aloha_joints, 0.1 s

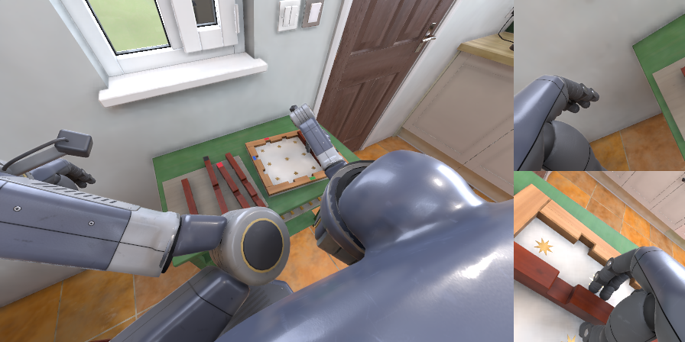R joints 69 48 -57 74 2 -100 84, 412 -590 796, 0 0 -100, -26 -97 0, 33, tips 15 23 125, 24 70 126, 7 71 125, -10 41 59, -22 40 53. L joints -71 88 54 119 -79 -97 -42, 419 119 1061, 0 0 -100, -100 0 0, 96, tips 15 12 123, 21 -106 124, 4 -106 125, -13 -107 122, -28 -104 102. Torso joints 516. Base. Camera 94 -46 1370, 50 -36 -79, -58 -81 0
[-1.241, 1.529, 0.934, 2.075, -1.376, -1.691, -0.734, 1.00, 0.015, 0.012, 0.123, 0.021, -0.106, 0.124, 0.004, -0.106, 0.125, -0.013, -0.107, 0.122, -0.028, -0.104, 0.102, 1.210, 0.837, -0.987, 1.295, 0.032, -1.749, 1.459, 0.34, 0.015, 0.023, 0.125, 0.024, 0.070, 0.126, 0.007, 0.071, 0.125, -0.010, 0.041, 0.059, -0.022, 0.040, 0.053, 0.516, 0.000, 0.000, 0.000]

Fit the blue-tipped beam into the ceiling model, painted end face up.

[-1.241, 1.529, 0.934, 2.074, -1.375, -1.691, -0.733, 1.00, 0.015, 0.012, 0.123, 0.021, -0.106, 0.124, 0.004, -0.106, 0.125, -0.013, -0.107, 0.122, -0.028, -0.104, 0.102, 1.209, 0.839, -0.986, 1.293, 0.033, -1.749, 1.459, 0.36, 0.016, 0.021, 0.125, 0.024, 0.072, 0.126, 0.007, 0.071, 0.125, -0.010, 0.041, 0.063, -0.021, 0.039, 0.057, 0.516, 0.000, 0.000, 0.000]
